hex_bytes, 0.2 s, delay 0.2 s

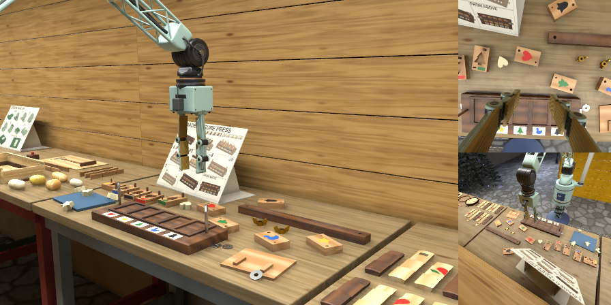R -117 274 1367, 0 100 -2, 69 -1 -73, 70. Base. Camera 1306, 0 17 98, 100 1 0

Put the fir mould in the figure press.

8CE5A092F7FD7FE81D9AD800800800
